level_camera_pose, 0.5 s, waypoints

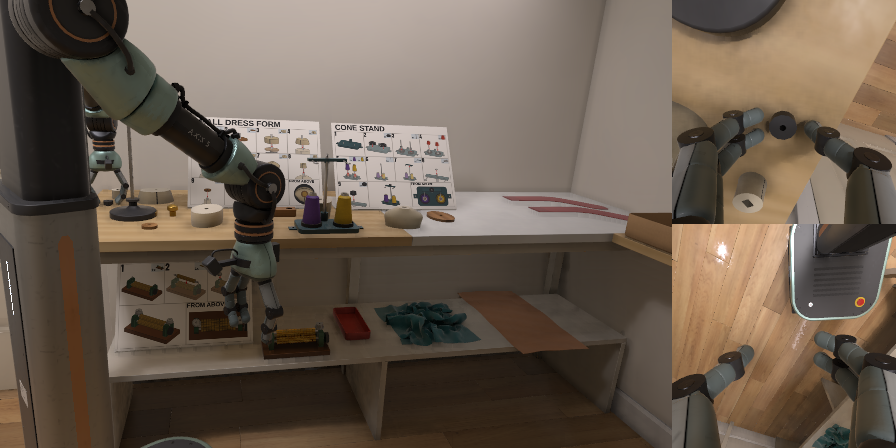R -114 384 738, 0 100 0, -68 0 73, 59, tips 0 -39 145, 12 38 146, -12 38 146. L -666 371 1465, 0 100 0, -88 0 -47, 40, tips 0 29 146, 12 -28 147, -12 -28 147. Base. Camera 1151, 2 27 96, 100 -6 0
R472596434500600500432500573059t500500500i500500500m500500500 L334593616500600500412500453040t500500500i500500500m500500500 B500500500

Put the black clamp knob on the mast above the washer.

R472596434500600500432500573060 L334593616500600500412500453032t500496500i500504500m500505500
